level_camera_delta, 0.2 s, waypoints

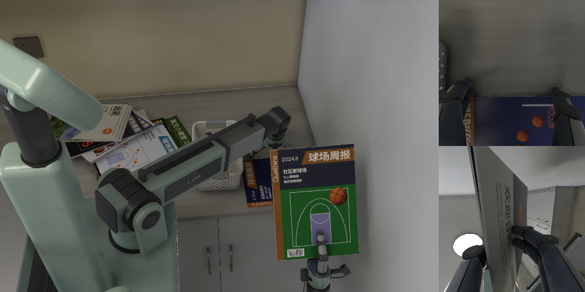R 220 1080 717, -4 -92 39, -8 39 92, 0, tips 0 -9 145, 12 6 145, -12 6 145. L 147 1325 1219, -3 96 29, 100 2 2, 126, tips 0 76 146, 12 -74 147, -12 -74 146. Camera 1341, -2 73 69, 100 2 0

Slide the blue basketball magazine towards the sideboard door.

R500500501500500500501t500526483i500485493m500485493 L506503424496500501499t500498501m500502501
